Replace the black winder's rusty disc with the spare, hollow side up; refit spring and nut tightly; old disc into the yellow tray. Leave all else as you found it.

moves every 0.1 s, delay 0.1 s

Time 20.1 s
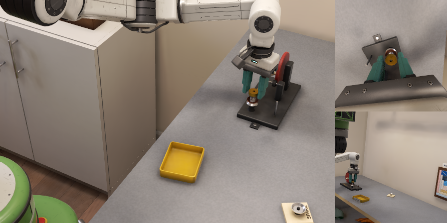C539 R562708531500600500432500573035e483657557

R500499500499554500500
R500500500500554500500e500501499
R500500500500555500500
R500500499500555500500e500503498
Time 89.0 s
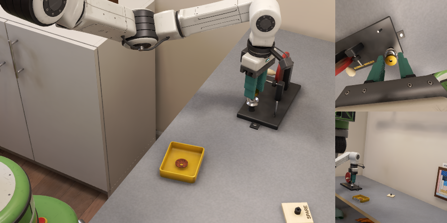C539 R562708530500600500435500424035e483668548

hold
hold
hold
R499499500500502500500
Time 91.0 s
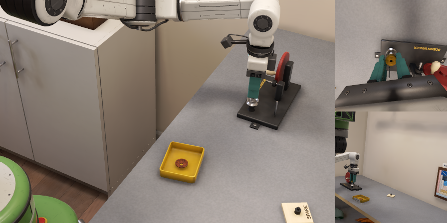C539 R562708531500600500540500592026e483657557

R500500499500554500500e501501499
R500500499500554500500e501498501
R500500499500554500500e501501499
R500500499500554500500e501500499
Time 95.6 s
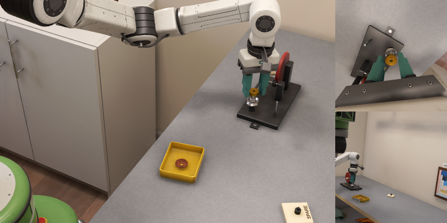C539 R562708530500600500408500460035e483667549

R500499500500454500500
R499500499500474500500
hold
hold
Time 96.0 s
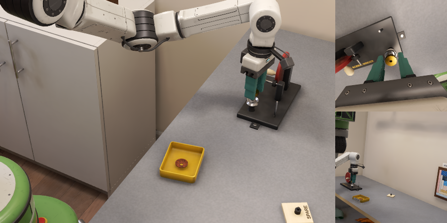C539 R562708530500600500441500419035e483669548

hold
R500500500500500500465
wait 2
R500499500
hold
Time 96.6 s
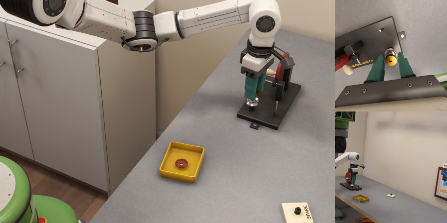C539 R562708530500600500441500419029e483669548

hold
hold
hold
R499499500500509500500
R499499500500529500500
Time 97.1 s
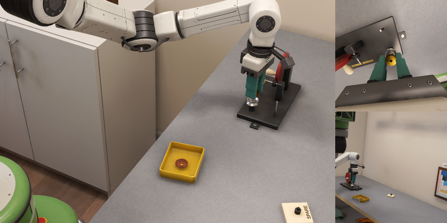C539 R562708530500600500440500420026e483669548

R499499500500546500500
R500499500500554500500
R500499500500555500500
R500499500500555500500
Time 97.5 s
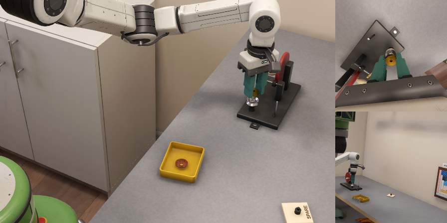C539 R562708530500600500403500474026e483663552

R500499500500554500500
R500499500500554500500
R500499500500555500500
R500500500500555500500e501492505
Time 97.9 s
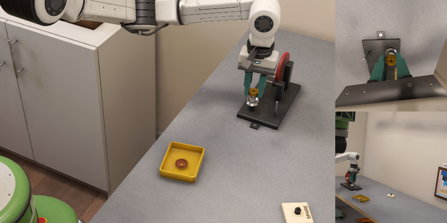C539 R562708530500600500414500551026e483657556

R500500500500554500500e500500501
R500500500500554500500e500501500
R500500499500554500500e500502499
R500500499500555500500
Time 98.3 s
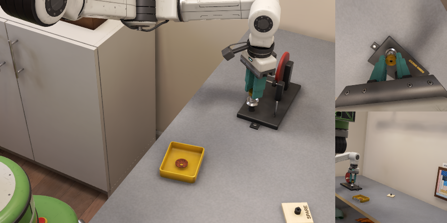C539 R562708530500600500477500597026e483657557

R500500499500555500500e500500499
R500500500500554500500e500501499
R500500499500554500500e500503498
R500500499500555500500e501500500
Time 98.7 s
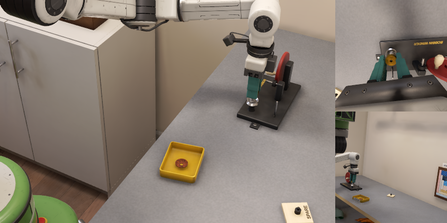C539 R562708531500600500554500584026e483657557

R500500499500555500500e500500500
R500500499500555500500e500500500
R500500499500554500500e500501499
R500500499500554500500e500501499
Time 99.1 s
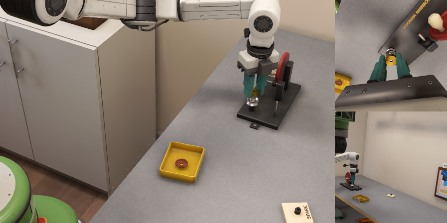C539 R562708531500600500598500519026e483657557

R500500499500555500500e501498501
R500500499500555500500e500500500
R500500499500555500500e500500500
R500500499500554500500e500503498
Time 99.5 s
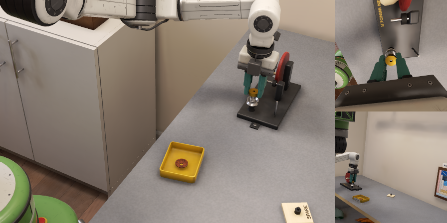C539 R562708531500600500582500442026e483657557

R499500499500546500500
R499500499500526500500
hold
hold
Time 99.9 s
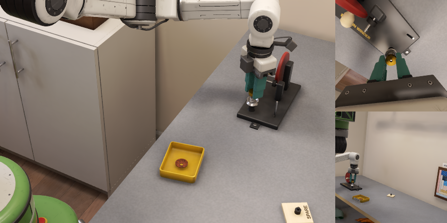C539 R562708531501600500541500409026e483656557

R499500499500500501510
R499500499500500501508
hold
hold
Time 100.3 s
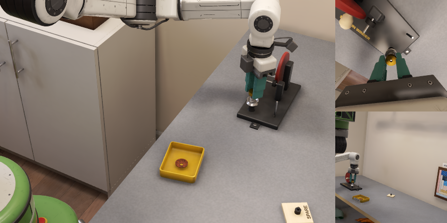C539 R562708530500600500541500409026e483656557

hold
hold
R500499501500498500500
R500499500500481500500
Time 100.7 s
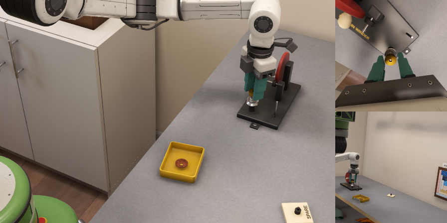C539 R562708530500600500541500409034e483656557

R500500500500460500500e499511494
R500500500500449500500
R500500500500446500500
R500499500501446500500e499514490
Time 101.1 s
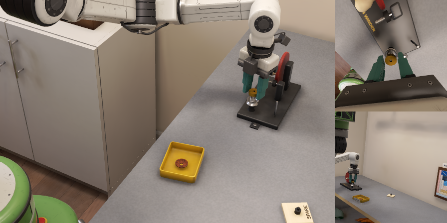C539 R562708530500600500584500446034e483661554

R500500499501446500500
R500500499500445500500
R500500501500445500500
R499500500500446500500e500506495
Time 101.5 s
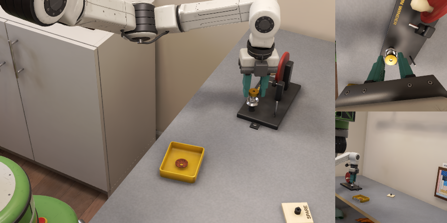C539 R562708530500600500597500524034e483666550

R500499500500446500500
R500499500500445500500e500502499
R500500500500445500500e501500500
R500500500500446500500e500499500
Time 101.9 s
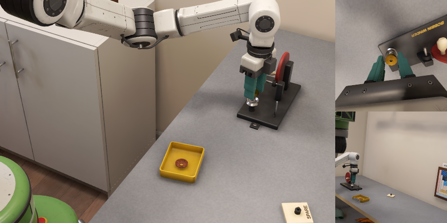C539 R562708530500600500550500587034e483667550

R500500499500446500500e500498501
R500500500500446500500
R500499501500445500500e501499501
R499499499500445500500e501498502
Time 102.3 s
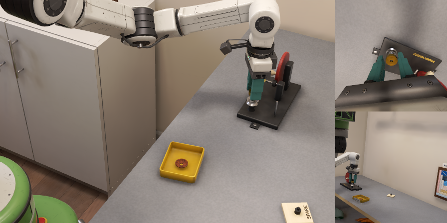C539 R562708530500600500473500596034e483667549

R499499500500445500500e500499501
R500500500500446500500e500501498
R500500500500446500500e501501498
R500500500500446500500e500499501
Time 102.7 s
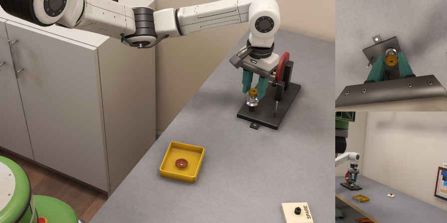C539 R562708530500600500407500538034e483667549

R500500500500445500500e500500500
R500499500500445500500e500499501
R500500499500446500500e500500501
R500499500500446500500e499500500
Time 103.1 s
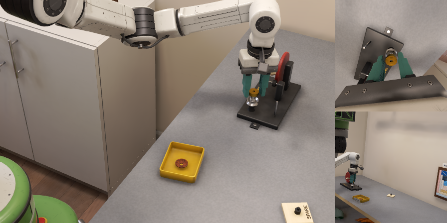C539 R562708530500600500409500459034e483667550

R499499500500447500500
R499500500500463500500
R500501500500484500500
hold
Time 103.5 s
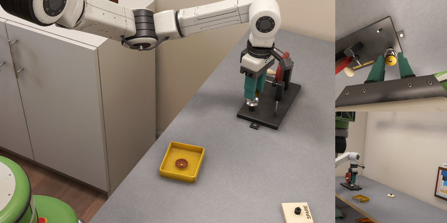C539 R562708530500600500441500419034e483669548

hold
R500499500500501500466
hold
hold
hold
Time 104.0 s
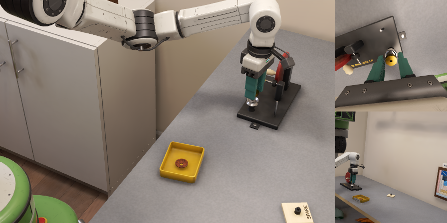C539 R562708530500600500442500419026e483668548

hold
hold
R499500500500501500500
R499500500500518500500
R499500500500540500500
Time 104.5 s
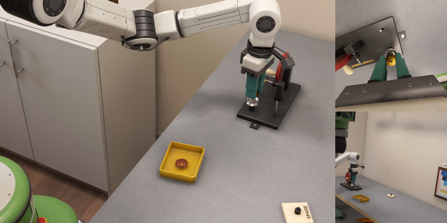C539 R562708530500600500434500425025e483668549

R499500500500552500500
R500500500500555500500
R500500500500555500500
R500500500500554500500
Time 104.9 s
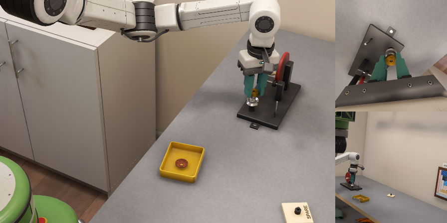C539 R562708530500600500400500493025e483662553

R500500500500554500500
R500500500500555500500
R500500500500555500500e501491506
R500500500500555500500e500500500
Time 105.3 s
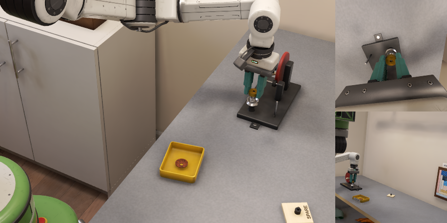C539 R562708530500600500426500567025e483657557

R500500500500555500500
R500500500500554500500e500502499
R500500500500554500500
R500500499500555500500e501502499
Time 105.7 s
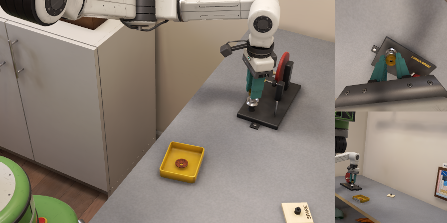C539 R562708530500600500497500600025e483657557

R500500499500555500500e501501499
R500500499500555500500e500503498
R500500499500555500500e501500499
R500500499500555500500e501499500
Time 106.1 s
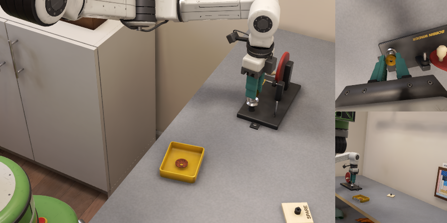C539 R562708531500600500571500571025e483657557

R500500499500555500500e501500499
R500500499500555500500e501501499
R500500499500554500500e500501499
R500500499500554500500e500501499
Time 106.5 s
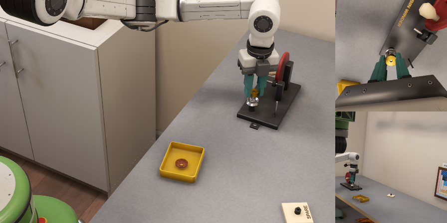C539 R562708531500600500600500498025e483657557

R500500499500555500500e500501499
R500500499500555500500
R500500499500555500500e500501500
R499500499500553500500
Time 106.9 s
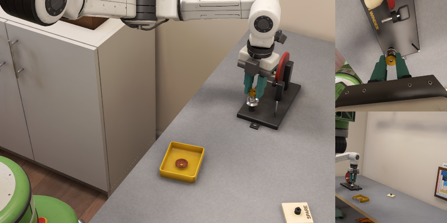C539 R562708531500600500568500426025e483657557

R499500499500537500500
R499500499500516500500
hold
hold
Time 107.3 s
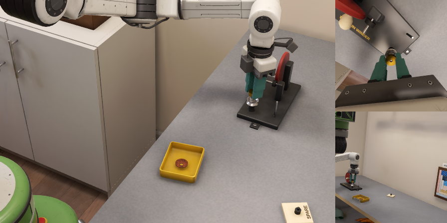C539 R562708531500600500540500408025e484655557

R500500500500500500500
hold
hold
hold
R500500500500500500510
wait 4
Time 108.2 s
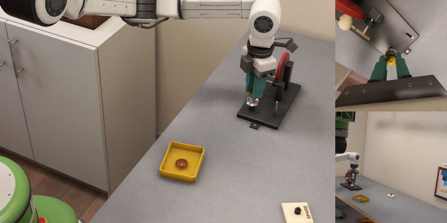C539 R562708531500600500539500408034e484655557

hold
R500499500500499500500
R499499500500485500500
R499500499500464500500
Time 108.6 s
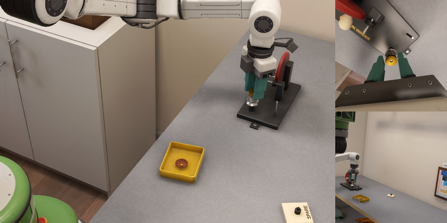C539 R562708531500600500547500412035e484656557

R499501499500450500500
R500500499500446500500e498515492
R500499500500445500500
R500500500500446500500
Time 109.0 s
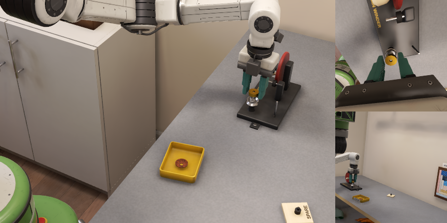C539 R562708530500600500595500469035e483661554

R500500500501446500500e499513490
R500500500501446500500
R500500499500445500500
R500499500500445500500
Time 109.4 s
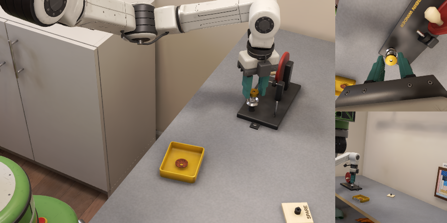C539 R562708530500600500588500547035e483666550

R499499500500446500500e500506495
R500500500500446500500e500500500
R500500500500445500500e500499501
R500500500500445500500e500499501
